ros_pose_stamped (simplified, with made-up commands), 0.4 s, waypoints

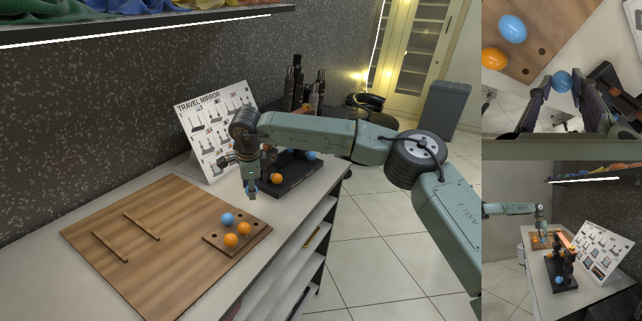R 843 -230 102, 9 -29 -95, 63 -73 28, 35. Base. Camera 445 393 625, 50 -71 -50, -81 -58 1
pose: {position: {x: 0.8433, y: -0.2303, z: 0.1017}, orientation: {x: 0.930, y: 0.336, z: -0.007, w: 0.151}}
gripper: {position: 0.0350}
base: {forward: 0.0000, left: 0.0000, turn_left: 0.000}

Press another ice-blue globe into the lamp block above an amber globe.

pose: {position: {x: 0.8295, y: -0.2743, z: 0.1091}, orientation: {x: 0.949, y: 0.196, z: 0.154, w: 0.194}}
gripper: {position: 0.0247}
base: {forward: 0.0000, left: -0.0001, turn_left: 0.000}
